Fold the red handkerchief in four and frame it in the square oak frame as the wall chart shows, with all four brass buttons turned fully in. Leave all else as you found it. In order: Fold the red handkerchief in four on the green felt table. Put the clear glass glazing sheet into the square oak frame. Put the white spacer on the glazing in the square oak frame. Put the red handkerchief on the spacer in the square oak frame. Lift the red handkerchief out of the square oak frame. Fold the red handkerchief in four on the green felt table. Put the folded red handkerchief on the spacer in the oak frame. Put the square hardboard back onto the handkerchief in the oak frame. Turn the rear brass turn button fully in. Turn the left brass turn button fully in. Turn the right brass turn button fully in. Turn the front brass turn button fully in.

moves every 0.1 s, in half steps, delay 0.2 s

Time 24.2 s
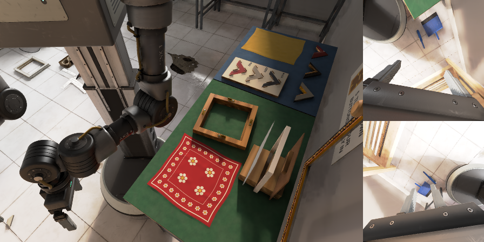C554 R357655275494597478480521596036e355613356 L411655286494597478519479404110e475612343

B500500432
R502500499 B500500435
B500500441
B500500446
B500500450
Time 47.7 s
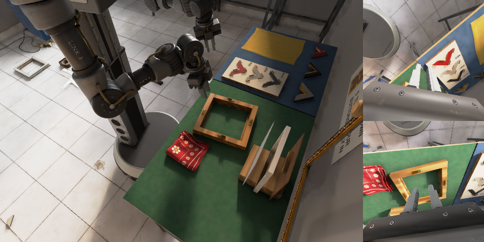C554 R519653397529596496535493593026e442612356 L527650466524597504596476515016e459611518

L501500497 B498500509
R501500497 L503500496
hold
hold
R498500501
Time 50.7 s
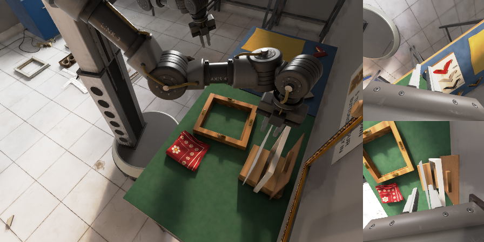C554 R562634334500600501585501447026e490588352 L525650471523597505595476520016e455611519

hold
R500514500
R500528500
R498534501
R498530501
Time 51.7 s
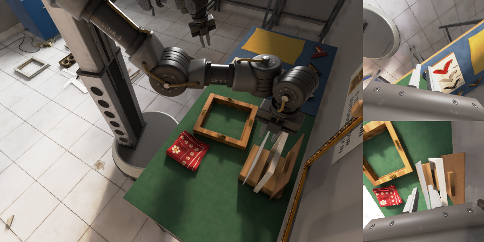C554 R562640334500600501585500447026e490589355 L524650471524597505595476520016e455611519

R500498500500500500500
hold
hold
R498500501
hold
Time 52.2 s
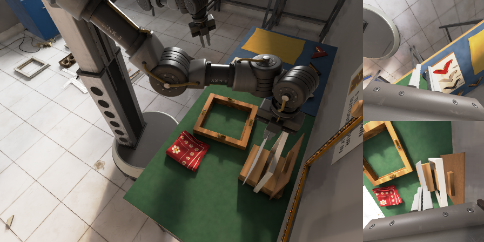C554 R562640334500600500585500447001e490589355 L524650471524597505595476520016e455611519

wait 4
R499500498
hold
hold
hold
R499480498
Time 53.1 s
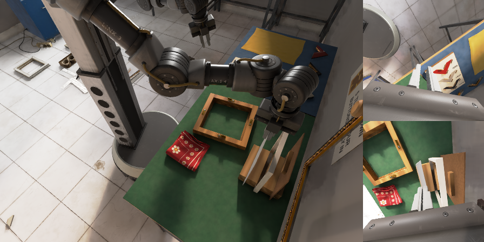C554 R562640334500600500585500447001e490589354 L524650471524597505595476520016e455611519

R499460498
R500446500
R497448504499500498500
R487460514493500492500
R475476530488498486500
R472494556485496485500
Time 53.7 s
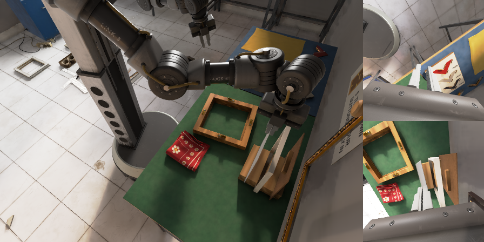C554 R561630334501600500585499447001e488590350 L524650471523597505595476520016e455611519

R478504573482494487500
R484510584480492488500
R489512584481492490500
R488512586483492489500
R484512588483492489500
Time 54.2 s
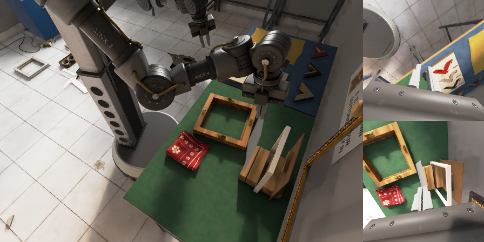C554 R556629348513598486586482452001e479596348 L524650471524597505595476520016e455611519

R479510587485494485500
R479508582491494484500
R478510576497494481500
R477510574499494482500
R473514572503494480500
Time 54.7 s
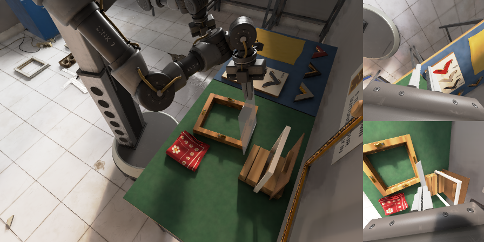C554 R551633372527593474585465461001e476597346 L524650471524597505595476520016e455611519

R471516568505494479500
R476526552502496483500
R484532534498498488500
R492526518
hold
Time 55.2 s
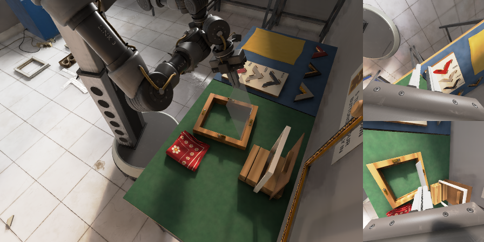C554 R545638387543587476580451464001e475597344 L524650471524597505595476520016e455611519

hold
hold
hold
R501510497
R501518497
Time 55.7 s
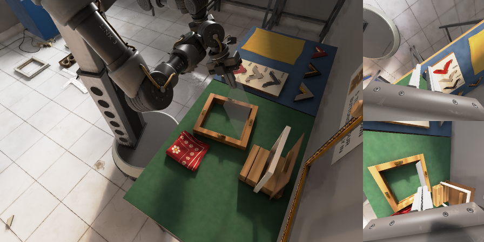C554 R544640389544587476579450464001e475598345 L524650471524597505595476520016e455611519

R502516499
R504504503499500498500
R503500505
hold
R499504498502498499500
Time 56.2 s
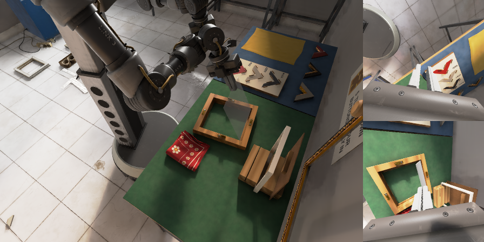C554 R545643389544586476579450464001e474599347 L524650471524597505595476520016e455611519

R497510490505496497500
R496516489
R500514491
R503512494
R503512494502500499500
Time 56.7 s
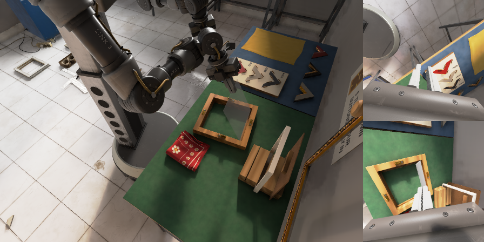C554 R544645388546586479579450465001e468602347 L524650471524597505595476520016e455611519

R503508496
R499504498
hold
hold
hold
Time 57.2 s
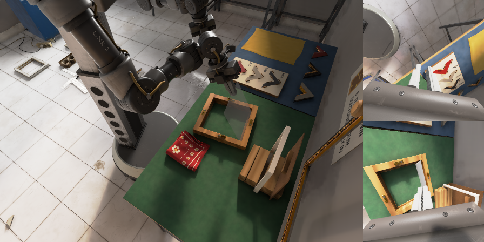C554 R545647387546586480579450464001e465604349 L524650471524597505595476520016e455611519

R501500497498500501540
R499500498500500500540
R499500498500500500540
R500500500500500500529
hold
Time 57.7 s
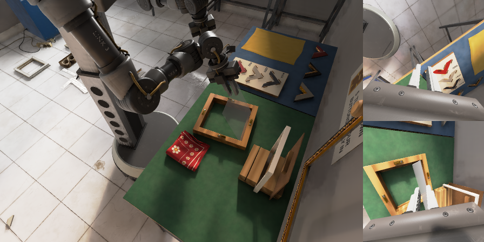C554 R545647387546587480579450464030e465604349 L524650471524597505595476520016e455611519

hold
R493506504501500502500
R482520510503500505500
R469536515503500510500
R462546518504500511500
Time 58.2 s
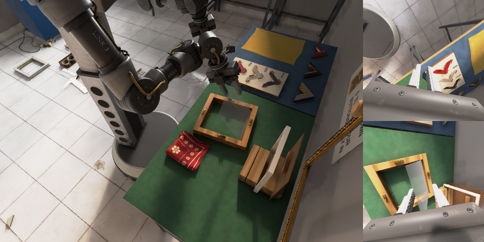C554 R543649388544587480580451464045e464605350 L524650471524597505595476520016e455611519

R461550517505500513500
R465552515507500512500
R471552514507500512500
R474550512505500513500
R479548511505500513500
